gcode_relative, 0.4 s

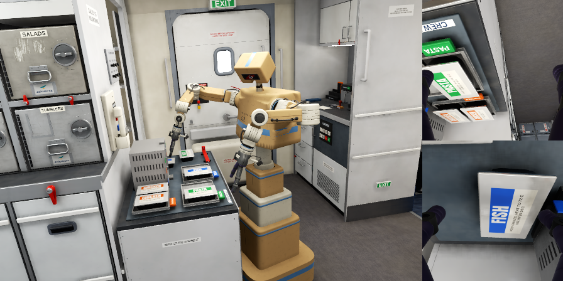R 520 -300 96, 34 -12 -93, 31 95 -1, 103, tips 0 -60 146, 0 59 147. L 447 422 152, 37 -17 -91, 42 91 0, 126, tips 0 75 146, 0 -74 147. Base. Camera 976 1465 713, -37 -88 -30, -91 41 -8

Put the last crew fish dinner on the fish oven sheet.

T1 G91 G1 X18.2 Y3.7 Z-0.2 A0.0 B0.0 C0.0 S103.1
T2 G91 G1 X-0.8 Y0.0 Z0.3
